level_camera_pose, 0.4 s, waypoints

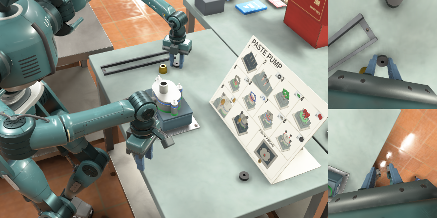R -53 900 767, 0 100 0, -45 0 -89, 37. L 56 1032 1408, 0 100 0, 92 0 -38, 30. Base. Camera 1044, 0 68 74, 100 0 0
R487725442500600500455500411037 L514758602500600500592500462030 B500500500

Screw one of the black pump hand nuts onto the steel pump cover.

L512747596501600500593499463000
